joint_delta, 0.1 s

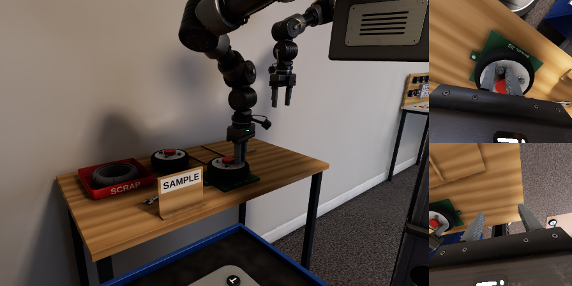R joints 95 44 -116 118 -68 -7 -3, 440 -300 1066, 0 0 -100, -26 -96 0, 70. L joints 76 -3 -121 85 -59 -11 0, 428 18 915, 0 0 -100, -3 100 0, 22. Torso joints 946. Base. Camera -46 770 1255, 59 -75 -30, -79 -62 1

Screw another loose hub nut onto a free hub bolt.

R500499500500500500501500 L467517561487450469742505 B500500500
